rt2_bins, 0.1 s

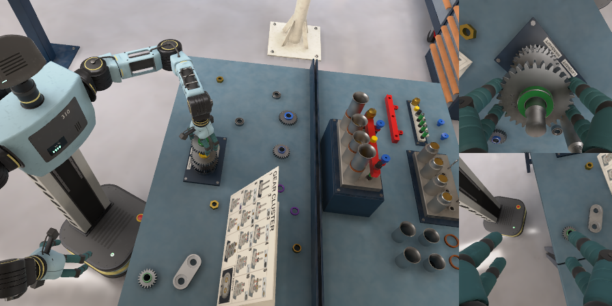R 421 -288 1165, -10 50 -86, 98 19 -1, 79, tips 19 -48 131, 19 48 131, -19 48 131, -19 -48 131. L 480 289 1034, 1 4 -100, -93 36 1, 75, tips 21 45 131, 19 -46 131, -19 -49 131, -19 46 131. Base. Camera 911 -341 2113, -25 49 -83, 87 49 3

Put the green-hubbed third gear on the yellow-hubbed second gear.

0 128 128 128 128 128 128 73 128 128 128 128 128 128 128 128 128 128 128 128 127 127 121 150 119 128 119 128 128 128 128 128 128 128 128 128 128 128 128 128 128 128
